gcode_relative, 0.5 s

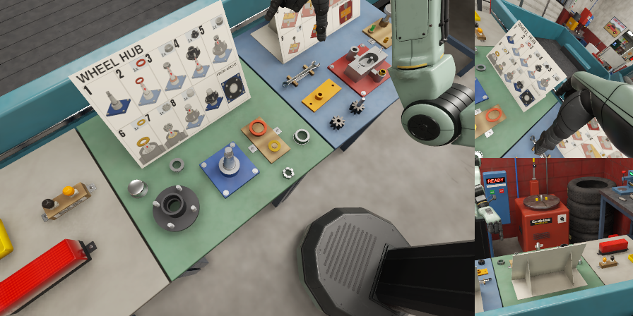R 687 -197 300, 0 0 -100, 100 0 0, 81, tips 20 -13 147, 20 121 150, 8 53 90, -13 48 80. Camera 555 319 709, 18 -35 -92, -87 -49 1

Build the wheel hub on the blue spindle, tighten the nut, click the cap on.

G91 G1 X0.1 Y-0.2 Z-50.1 A0.0 B0.0 C0.0 S80.4
